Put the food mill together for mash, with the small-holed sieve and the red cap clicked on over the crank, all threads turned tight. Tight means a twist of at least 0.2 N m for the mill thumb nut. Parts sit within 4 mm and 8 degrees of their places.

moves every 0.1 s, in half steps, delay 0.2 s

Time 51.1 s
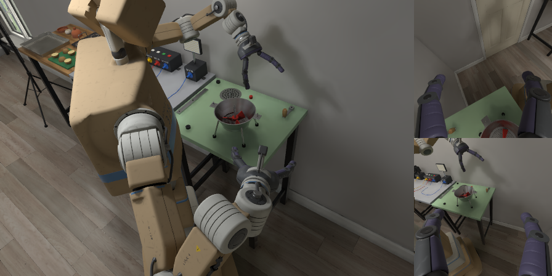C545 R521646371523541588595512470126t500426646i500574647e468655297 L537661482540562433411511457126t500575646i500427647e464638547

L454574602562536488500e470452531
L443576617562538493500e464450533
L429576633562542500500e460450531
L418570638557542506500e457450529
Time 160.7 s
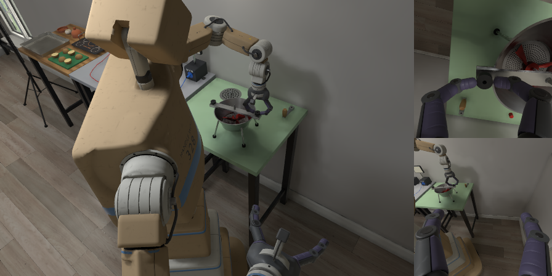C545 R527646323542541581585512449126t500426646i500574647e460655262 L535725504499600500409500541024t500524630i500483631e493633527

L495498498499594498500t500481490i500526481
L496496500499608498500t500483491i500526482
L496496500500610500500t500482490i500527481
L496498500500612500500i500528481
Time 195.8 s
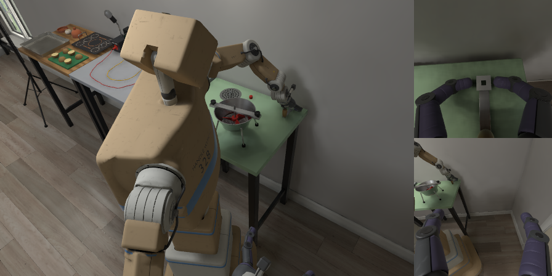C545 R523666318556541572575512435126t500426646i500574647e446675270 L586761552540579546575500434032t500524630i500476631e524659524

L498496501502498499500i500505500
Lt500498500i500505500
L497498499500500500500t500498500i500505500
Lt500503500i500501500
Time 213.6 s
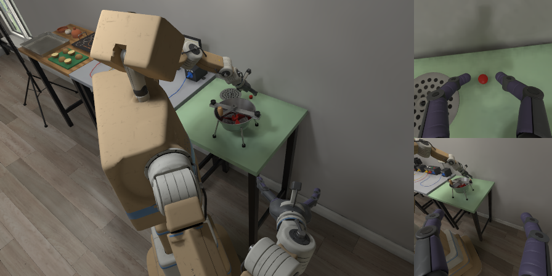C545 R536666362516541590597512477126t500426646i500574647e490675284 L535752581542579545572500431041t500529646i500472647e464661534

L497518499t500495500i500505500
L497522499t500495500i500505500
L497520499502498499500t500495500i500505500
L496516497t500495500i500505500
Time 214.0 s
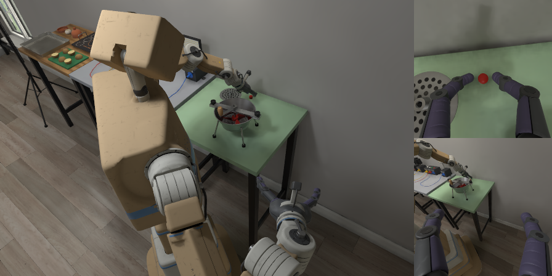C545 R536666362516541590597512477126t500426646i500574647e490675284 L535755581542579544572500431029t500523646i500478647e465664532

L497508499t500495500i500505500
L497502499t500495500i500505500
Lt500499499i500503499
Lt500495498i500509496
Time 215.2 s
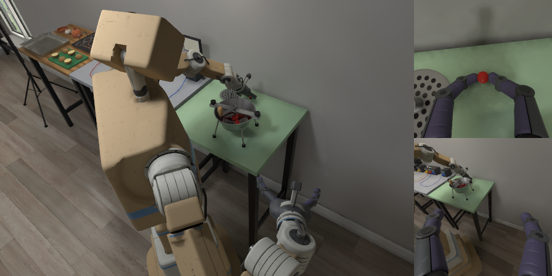C545 R536666362516541590597512477126t500426646i500574647e490675284 L535759581542579545573500432015t500516646i500485646e466668529

L491444487500510500500
L487428479499514498500
L483412470498520501500
L480404465498524501500
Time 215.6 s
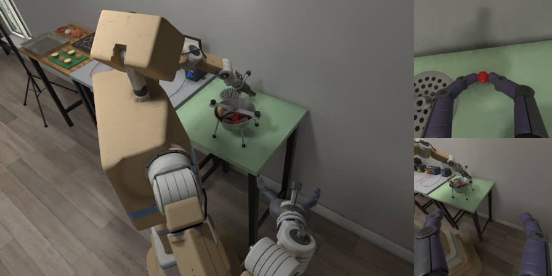C545 R536666362516541590597512477126t500426646i500574647e490675284 L535752580543578544571501429015t500516646i500485646e463660535

L480398461500526500500
L479398459500528500500
L479400459498528501500
L479400457498530501500e443446515
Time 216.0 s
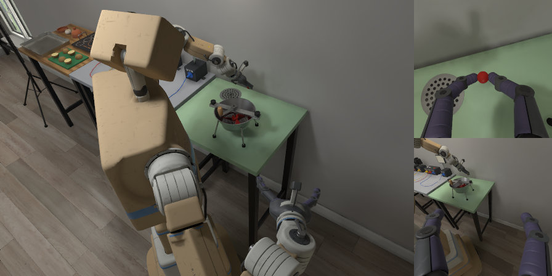C545 R536666362516541590597512477126t500426646i500574647e490675284 L532736574549579538561500421015t500516646i500485646e450645545

L478412451498528501500
L475428441498528501500
L470448430500528500500
L464464419500528500500
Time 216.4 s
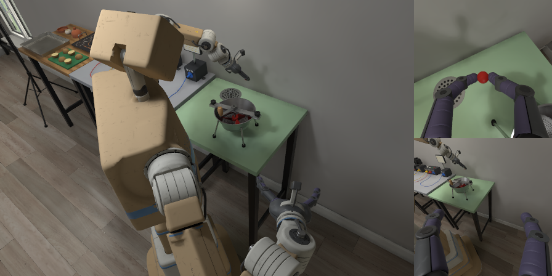C545 R536666362516541590597512477126t500426646i500574647e490675284 L527714564556578526542500409015t500516646i500485646e437634549

L459480409498528501500
L458492402498528501500
L456498399500530500500
L457500401500528500500
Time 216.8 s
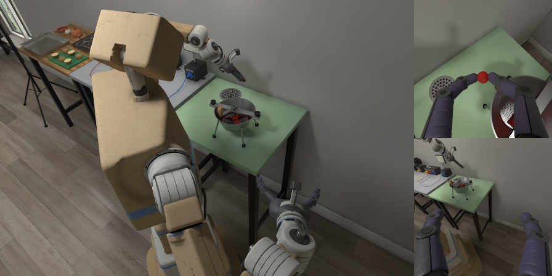C545 R536666362516541590597512477126t500426646i500574647e490675284 L521706547560578515524500403015t500516646i500485646e427633550

L462506410499526503500
L468514422499522503500
L476522443498516501500
L481526462498510501500
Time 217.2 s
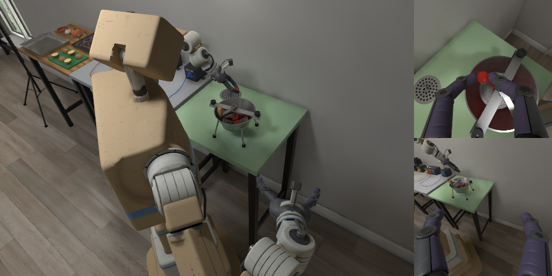C545 R536666362516541590597512477126t500426646i500574647e490675284 L512706527562578503504501400015t500516646i500485646e422635550

L487522479500506500500
L494516492
L496510497
hold
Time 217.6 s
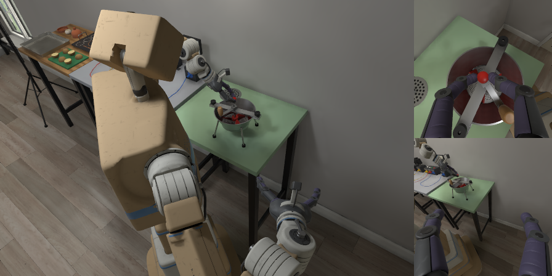C545 R536666362516541590597512477126t500426646i500574647e490675284 L509711518561579498496501400015t500516646i500485646e423637550

hold
L498498501
hold
L497500499
L497502499
L497504499
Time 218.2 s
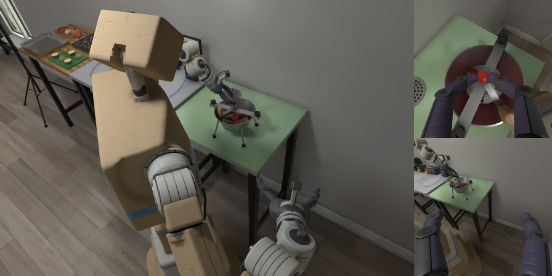C545 R536666362516541590597512477126t500426646i500574647e490675284 L509713518562579498496501400015t500516646i500485646e423637550

L497506499
L497510499
L497512499
L497512499i500514495
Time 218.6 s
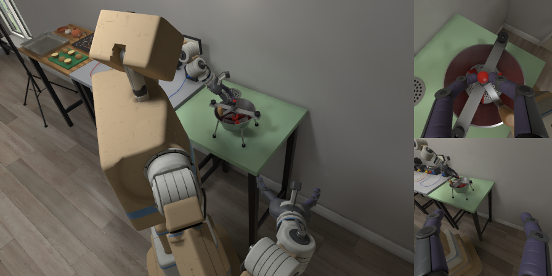C545 R536666362516541590597512477126t500426646i500574647e490675284 L509714518561579498496501400015t500516646i500485646e423638550

L498510501
L498508501
L499506498
hold
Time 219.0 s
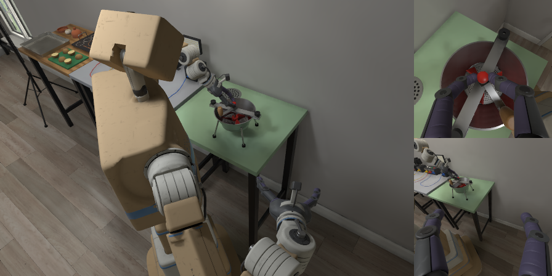C545 R536666362516541590597512477126t500426646i500574647e490675284 L508717518561579498496501400015t500516646i500485646e424639550

L497500499
hold
hold
Lt500493498i500510497
Lt500498499i500502499
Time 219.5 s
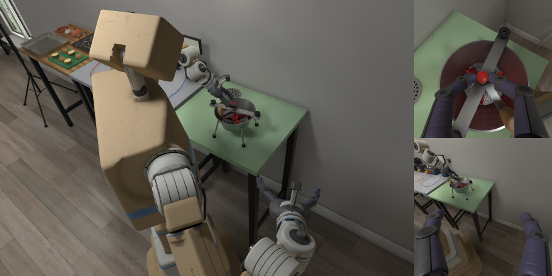C545 R536666362516541590597512477126t500426646i500574647e490675284 L509718518562579498496501400015t500516646i500484646e424639550

Lt500502500i500499500
Lt500504500i500497500
Li500497500
hold
Lt500501500
Lt500501500
Lt500501500
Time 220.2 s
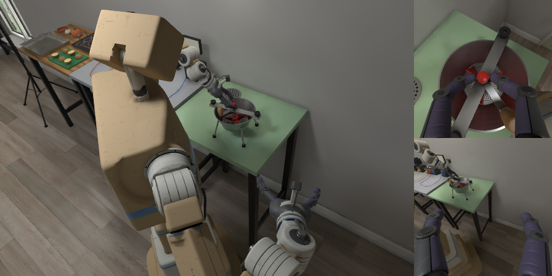C545 R536666362516541590597512477126t500426646i500574647e490675284 L509718518561579498496501400024t500520646i500480646e424639550

hold
L498496501
L498490501
L498482501
L499476498
L497478499
L498486501
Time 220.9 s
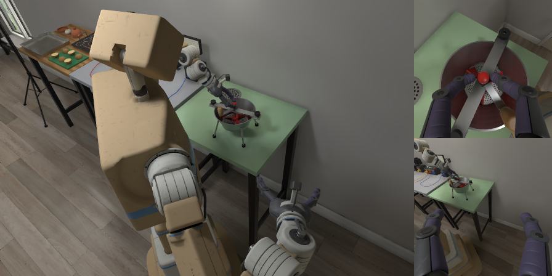C545 R536666362516541590597512477126t500426646i500574647e490675284 L509717518562579498496501400024t500521646i500480646e424639550

hold
hold
L497498499
Lt500495500i500505500
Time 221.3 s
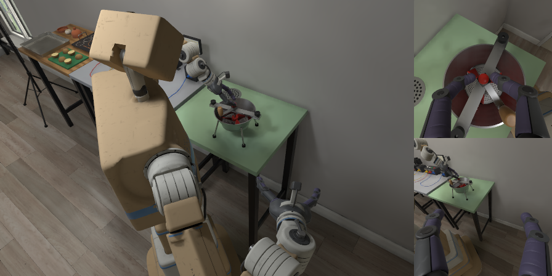C545 R536666362516541590597512477126t500426646i500574647e490675284 L509714518562579498496501400024t500521646i500480646e423638550

hold
hold
Lt500495500i500505500
Li500505500
Lt500495500i500505500
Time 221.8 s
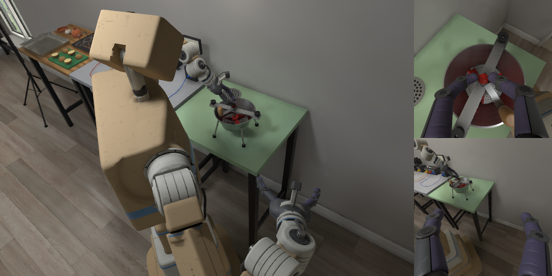C545 R536666362516541590597512477126t500426646i500574647e490675284 L509714518561579498496501400015t500516646i500484646e423638550

Lt500495498i500507497
Lt500499500i500501500
Lt500494498i500509497
Lt500488495i500518492
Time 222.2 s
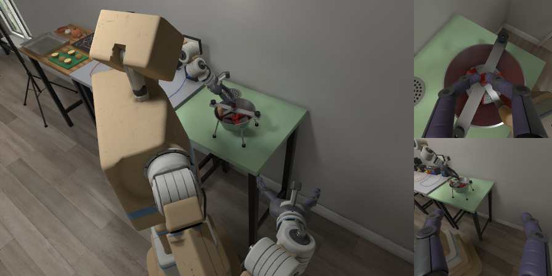C545 R536666362516541590597512477126t500426646i500574647e490675284 L509714518561579498496501400004t500510646i500490646e423638550

Lt500501501i500498501
hold
L497498499
L497500499
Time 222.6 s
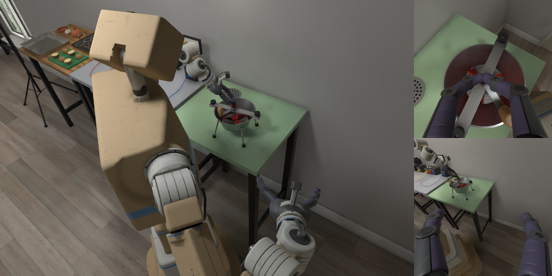C545 R536666362516541590597512477126t500426646i500574647e490675284 L509714518562579498496501400000t500507645i500495645e423638550

L497504499
L497508499i500497502
L496512500i500496502
L496518500
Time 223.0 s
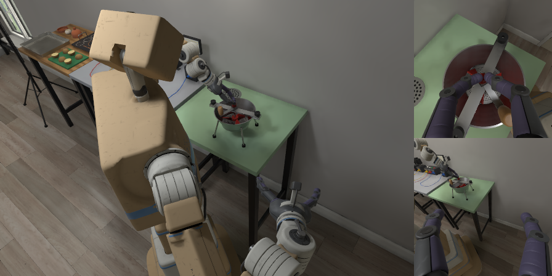C545 R536666361516541590597512477126t500426646i500574647e490675284 L509714518562579498496501400001t500510646i500492645e423638550

L496520500i500495503
Li500494504
L493518499497502504500i500493505
L493518499i500492505
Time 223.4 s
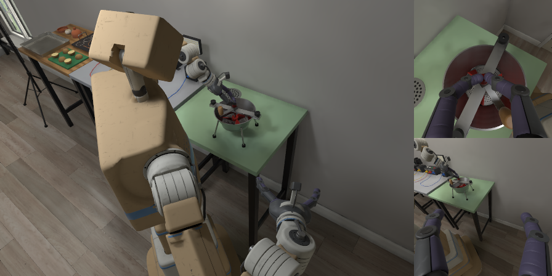C545 R536666361516541590597512477126t500426646i500574647e490675284 L509715518563578499496501400000t500510646i500493644e423639550

Li500492506
Li500491506
Li500490506
L495514498i500489506
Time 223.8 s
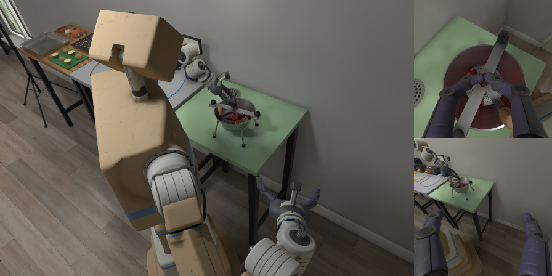C545 R536666361516541590597512477126t500426646i500574647e490674284 L509715518563578498496501400000t500510646i500493644e423639550

L495510498i500489506
L496506500i500488506
L496502502
hold
L496504502
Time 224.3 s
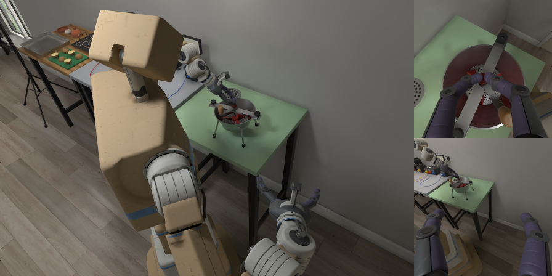C545 R536666361516541590597512477126t500426646i500574647e490675284 L509714518562578498495501400002t500510646i500491647e423639550

Li500503498
Li500507496
Li500508496
hold
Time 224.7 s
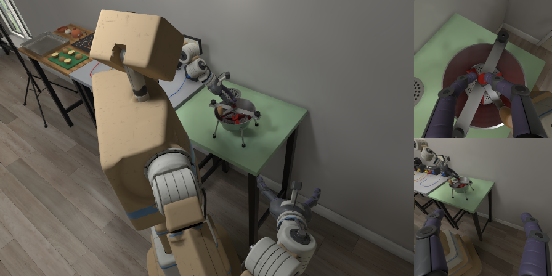C545 R536666362516541590597512477126t500426646i500574647e490675284 L509715518561579497495500400011t500510646i500482651e423639550

Lt500511500i500492499
hold
Li500491500
hold
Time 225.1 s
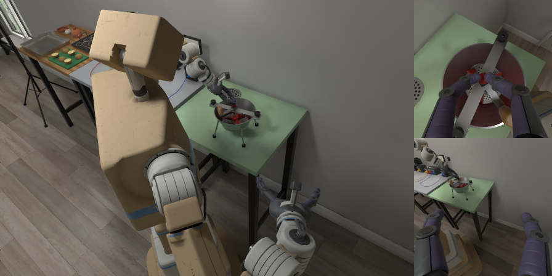C545 R536666362516541590597512477126t500426646i500574647e490675284 L509715518562579497495500400007t500512646i500488647e423639550

hold
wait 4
L497500499
L497504499
L498508501
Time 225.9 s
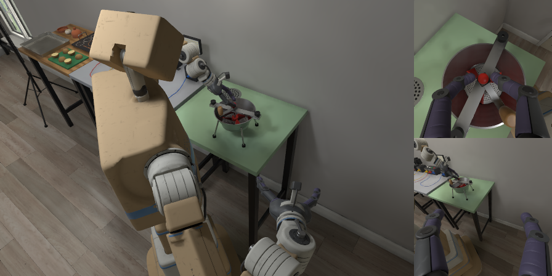C545 R536666362516541590597512477126t500426646i500574647e490675284 L509715518562579497495500400025t500521646i500480647e423639550

L498510501
L497510499
L497508499
L497504499
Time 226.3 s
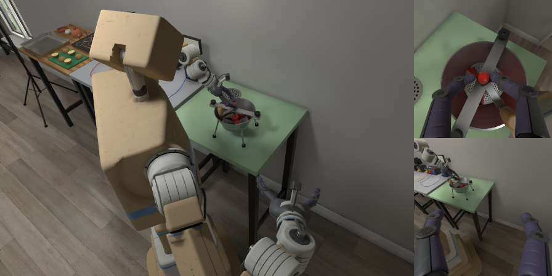C545 R536666362516541590597512477126t500426646i500574647e490675284 L509717518561579497495500400025t500521646i500480647e423639550

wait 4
L499496498
hold
hold
hold
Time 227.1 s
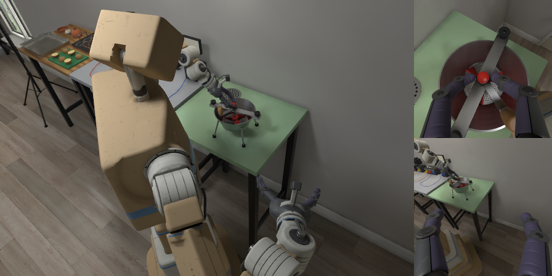C545 R536666362516541590597512477126t500426646i500574647e490675284 L509718518561579497495500400025t500521646i500480647e424640550

Lt500495500i500505500
L497498499
Lt500495500i500505500
Lt500495500i500506500
Lt500496499i500507498
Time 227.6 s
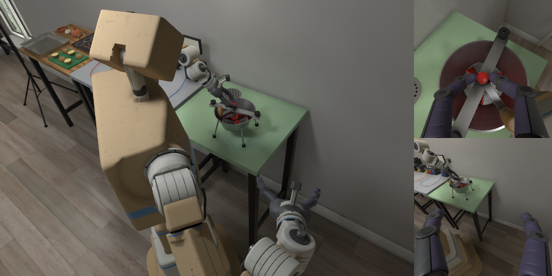C545 R536666362516541590597512477126t500426646i500574647e490675284 L509718518562579497495500400018t500517646i500483647e424640550

Lt500492496i500514494
Lt500487494i500520490
hold
Lt500486495i500520492
hold
L497494499
L497490499
L497488499
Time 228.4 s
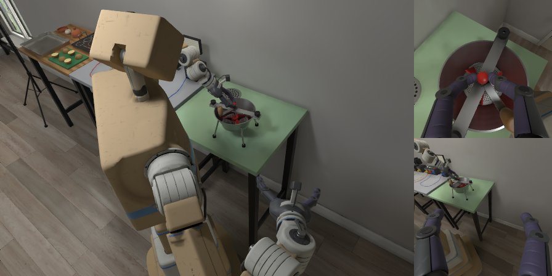C545 R536666362516541590597512477126t500426646i500574647e490675284 L509718518562579497495500400014t500515646i500484647e424640550

L497490499
hold
hold
hold
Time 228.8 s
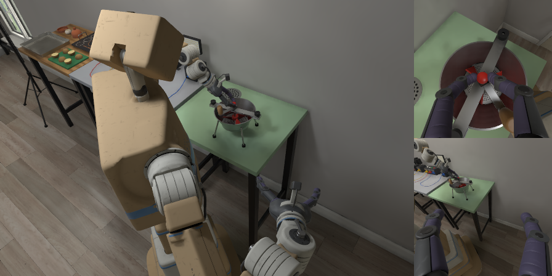C545 R536666362516541590597512477126t500426646i500574647e490675284 L508717518561579497495500400014t500515646i500484647e423639550

L498502501
L498508501
hold
L497502499
hold
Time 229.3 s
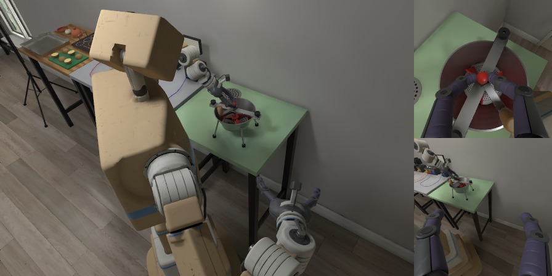C545 R536666362516541590597512477126t500426646i500574647e490675284 L509718518562579497495500400014t500515646i500484647e423640550

hold
Lt500490496i500516494
Lt500497499i500505498
Lt500501500i500499500
Lt500503500i500497500
Lt500505500i500495500
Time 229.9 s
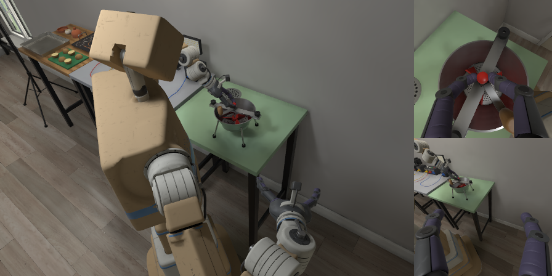C545 R536666362516541590597512477126t500426646i500574647e490675284 L509718518562579497495500400016t500516646i500484647e424640550

Lt500517499i500484499
Lt500526499i500474499
Lt500521500i500479500
Li500487500
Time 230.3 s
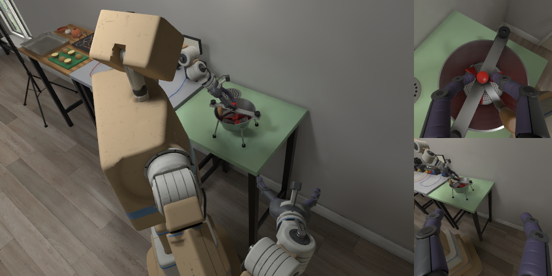C545 R536666362516541590597512477126t500426646i500574647e490675284 L508718518561579497495500400036t500527646i500474647e424640550

hold
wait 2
L497496499
L497490499
L498484501
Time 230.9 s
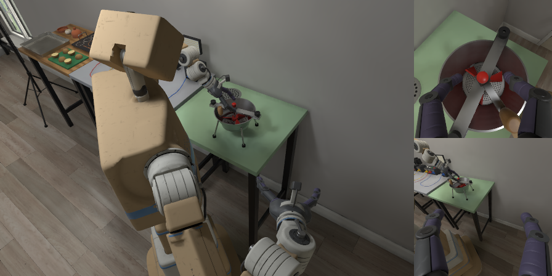C545 R536666362516541590597512477126t500426646i500574647e490675284 L509718518562579497495500400069t500543646i500457647e424640550

L498472501
L496460504
L491446513
L486436525
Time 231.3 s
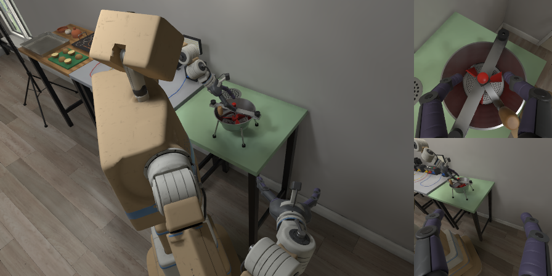C545 R536666362516541590597512477126t500426646i500574647e490675284 L509715518562579497495500400069t500543646i500457647e423639550

L476430541
L470428555
L466430562
L468436561
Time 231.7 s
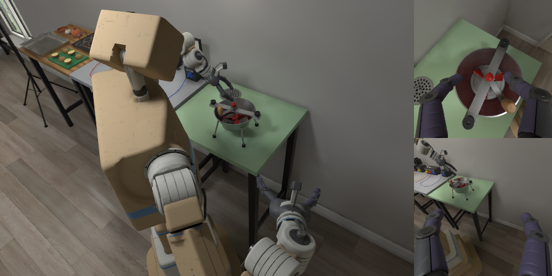C545 R536666362516541590597512477126t500426646i500574647e490675284 L506703523562579497495500400069t500543646i500457647e415637550

L471448550
L478458540
L488476521
L495490507
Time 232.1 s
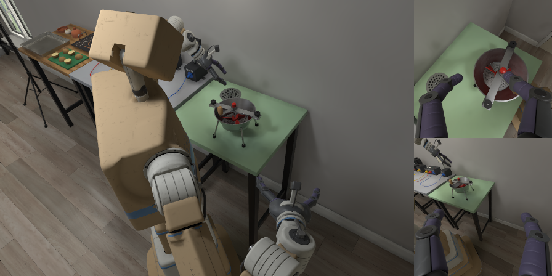C545 R536666362516541590597512477126t500426646i500574647e490675284 L499690535562579497495500400070t500543646i500457647e404639548

hold
hold
hold
hold
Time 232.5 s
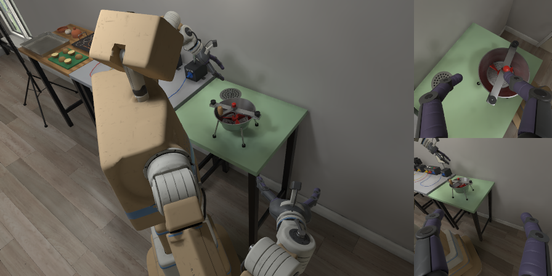C545 R536666362516541590597512477126t500426646i500574647e490675284 L498688538562579497495500400070t500543646i500457647e403640547

hold
hold
hold
hold
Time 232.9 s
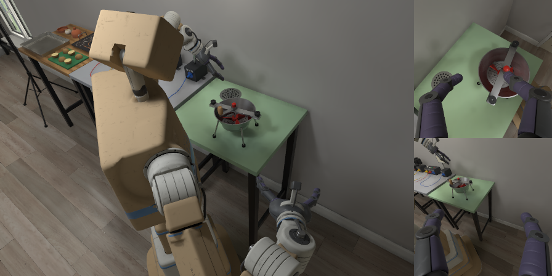C545 R536666362516541590597512477126t500426646i500574647e490675284 L498688538562579497495500400070t500543646i500457647e403640547

hold
hold
hold
hold
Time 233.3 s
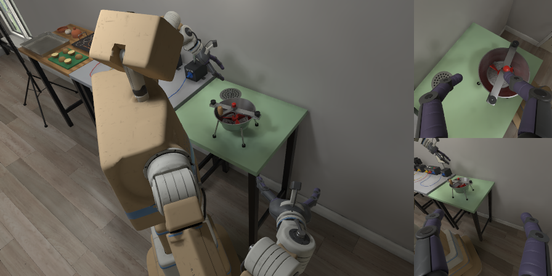C545 R536666362516541590597512477126t500426646i500574647e490675284 L498688538562579497495500400070t500543646i500457647e403640547

done
